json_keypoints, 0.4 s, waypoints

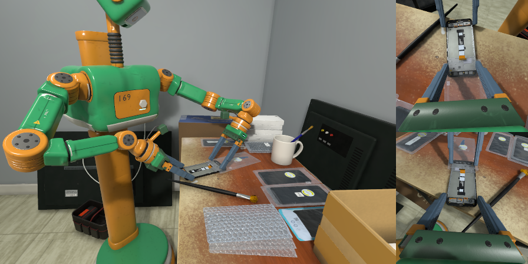R 324 53 17, 29 73 -62, 93 -37 0, 73. L 369 172 22, -21 -55 -81, -94 35 0, 63. Camera 743 -364 375, -62 71 -35, 75 66 2
{"right": {"points": [289.7, -34.7, 91.7, 281.0, 69.9, 17.1, 367.8, 35.4, 17.1]}, "left": {"points": [394.0, 238.4, 119.1, 330.2, 186.3, 22.4, 408.3, 157.4, 22.3]}}

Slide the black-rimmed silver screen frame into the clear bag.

{"right": {"points": [290.0, -34.8, 92.1, 285.5, 67.9, 17.3, 363.4, 36.9, 17.1]}, "left": {"points": [393.3, 237.5, 115.5, 333.9, 184.5, 18.1, 404.5, 158.5, 18.3]}}
